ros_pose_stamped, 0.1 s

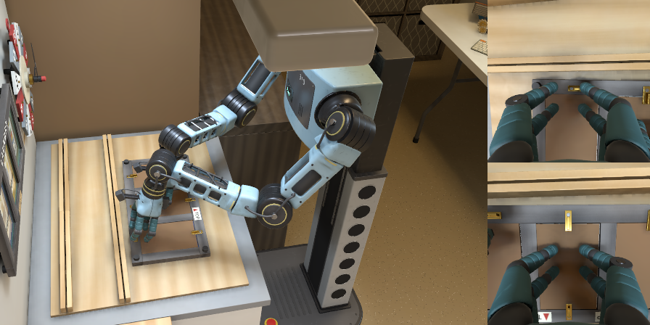R 508 8 44, 25 -1 -97, -2 -100 0, 29, tips 19 -23 131, 19 23 131, -19 24 131, -19 -23 131. L 571 139 62, 30 8 -95, -2 -100 -9, 30, tips 19 23 131, 19 -23 131, -19 -23 131, -19 23 131. Base. Camera 628 1214 1233, -22 -72 -65, -97 24 6
right_pose: {position: {x: 0.5082, y: 0.0082, z: 0.0441}, orientation: {x: 0.992, y: -0.012, z: 0.128, w: 0.002}}
right_gripper: {position: 0.0292}
right_thumb: {thumb_x: 0.0186, thumb_y: -0.0229, thumb_z: 0.1310}
right_index: {index_x: 0.0186, index_y: 0.0225, index_z: 0.1308}
right_middle: {middle_x: -0.0186, middle_y: 0.0242, middle_z: 0.1308}
right_ring: {ring_x: -0.0186, ring_y: -0.0226, ring_z: 0.1307}
left_pose: {position: {x: 0.5708, y: 0.1390, z: 0.0617}, orientation: {x: -0.987, y: 0.019, z: -0.152, w: 0.041}}
left_gripper: {position: 0.0302}
left_thumb: {thumb_x: 0.0186, thumb_y: 0.0233, thumb_z: 0.1308}
left_index: {index_x: 0.0186, index_y: -0.0231, index_z: 0.1315}
left_middle: {middle_x: -0.0186, middle_y: -0.0233, middle_z: 0.1311}
left_ring: {ring_x: -0.0186, ring_y: 0.0225, ring_z: 0.1312}
base: {forward: 0.0000, left: 0.0000, turn_left: 0.000}

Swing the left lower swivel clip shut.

right_pose: {position: {x: 0.5085, y: 0.0056, z: 0.0297}, orientation: {x: 0.991, y: -0.012, z: 0.131, w: 0.002}}
right_gripper: {position: 0.0298}
right_thumb: {thumb_x: 0.0186, thumb_y: -0.0236, thumb_z: 0.1311}
right_index: {index_x: 0.0186, index_y: 0.0230, index_z: 0.1306}
right_middle: {middle_x: -0.0186, middle_y: 0.0221, middle_z: 0.1315}
right_ring: {ring_x: -0.0186, ring_y: -0.0210, ring_z: 0.1313}
left_pose: {position: {x: 0.6137, y: 0.1364, z: 0.0590}, orientation: {x: -0.987, y: 0.019, z: -0.151, w: 0.041}}
left_index: {index_x: 0.0186, index_y: -0.0235, index_z: 0.1310}
left_ring: {ring_x: -0.0186, ring_y: 0.0223, ring_z: 0.1308}
